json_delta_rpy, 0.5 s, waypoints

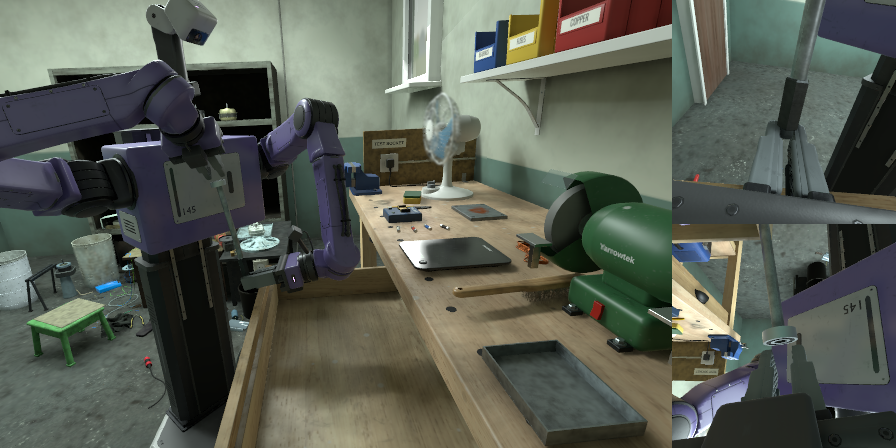R 281 -67 404, -48 59 -65, -67 -73 -17, 17. L 320 -44 155, -72 -67 -19, -68 74 -4, 10. Camera 933 -440 501, -63 72 -30, 76 65 -4

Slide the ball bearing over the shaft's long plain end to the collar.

{"right": {"position": {"x": 0.1, "y": 0.8, "z": -4.4}, "rotation": {"roll": 0.0, "pitch": -0.1, "yaw": 0.0}}, "left": {"position": {"x": 0.1, "y": -0.1, "z": 0.9}, "rotation": {"roll": -0.1, "pitch": 0.1, "yaw": 0.0}, "grip": 0.00}}
